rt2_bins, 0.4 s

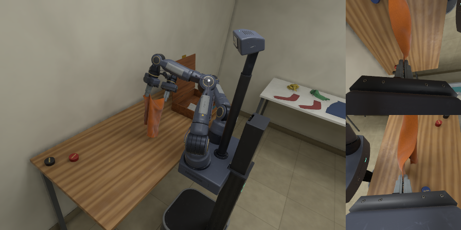R 477 -71 277, -14 61 -78, 98 21 -2, 2. L 485 121 389, 11 28 -96, -94 35 0, 2. Base. Camera -251 997 1006, 43 -71 -55, -81 -57 11

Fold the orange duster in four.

0 137 116 141 98 121 115 255 134 128 118 123 129 153 255 128 128 128
